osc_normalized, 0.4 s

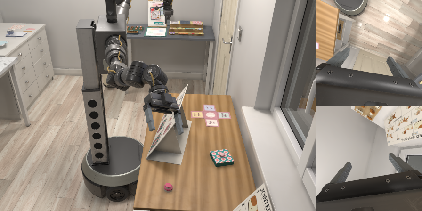R 256 -1058 1262, 10 -87 -49, 84 34 -43, 110. L 440 401 1159, 0 0 -100, 0 100 0, 110. Camera 149 -1856 1855, 8 84 -53, 100 -10 0

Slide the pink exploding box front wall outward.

[-0.206, -0.012, -0.119, 0.018, 0.169, -0.207, -1.00, 0.000, 0.000, 0.000, 0.000, 0.000, 0.000, -1.00]
